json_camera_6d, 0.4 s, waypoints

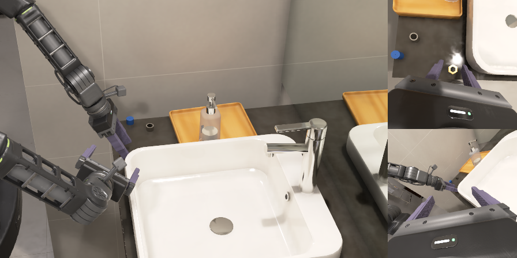R -198 82 1592, 9 -29 95, 88 48 6, 110. L -199 53 1882, 41 71 57, 2 62 -78, 54. Camera 1247, 2 -79 -62
{"right": {"position": [-0.198, 0.082, 1.592], "rotation": [0.472, -0.830, -0.297, 0.877, 0.477, 0.062], "gripper": 0.110}, "left": {"position": [-0.199, 0.053, 1.882], "rotation": [0.910, -0.337, -0.241, 0.023, 0.622, -0.783], "gripper": 0.054}}

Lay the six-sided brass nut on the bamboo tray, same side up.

{"right": {"position": [-0.198, 0.082, 1.592], "rotation": [0.471, -0.830, -0.297, 0.877, 0.476, 0.062], "gripper": 0.110}, "left": {"position": [-0.199, 0.066, 1.887], "rotation": [0.911, -0.337, -0.239, 0.025, 0.621, -0.783], "gripper": 0.014}}
